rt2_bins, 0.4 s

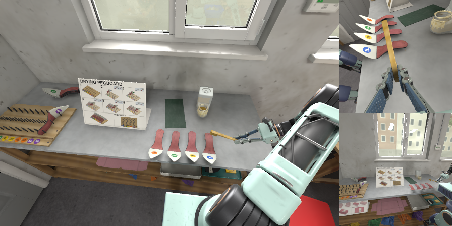R 439 -202 64, 2 76 -65, 100 -2 0, 13. Base. Head 6 49. Camera -2 143 757, 66 7 -75, 10 -99 0

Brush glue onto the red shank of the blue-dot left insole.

0 136 133 136 119 127 130 239 128 128 128 128 128
